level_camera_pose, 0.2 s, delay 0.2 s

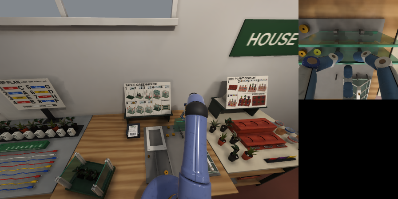R 330 667 603, 1 100 0, 91 -1 -42, 23, tips 0 -20 146, 17 10 146, -17 9 146. Base. Camera 805, 0 58 81, 100 0 0
R583667401501600500591499458023t500500500i500500500m500500500 B500500500

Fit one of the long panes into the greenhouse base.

R583667401501600500591499458014t500504500i496497500m504498500
